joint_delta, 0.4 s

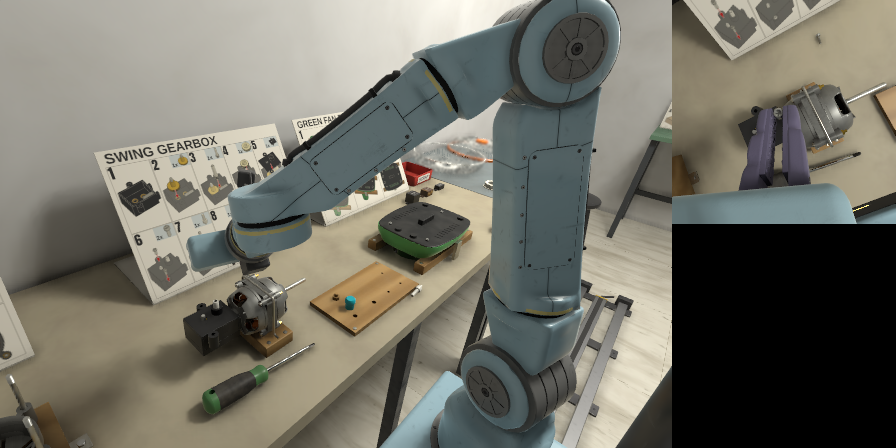R joints 16 8 61 127 -87 56 -84, 451 177 178, 69 -20 -70, -28 -96 0, 8. Torso joints 364. Base. Camera 16 458 509, 57 -67 -47, -73 -68 7

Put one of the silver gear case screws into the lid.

R319627489564232707684492 B500500500
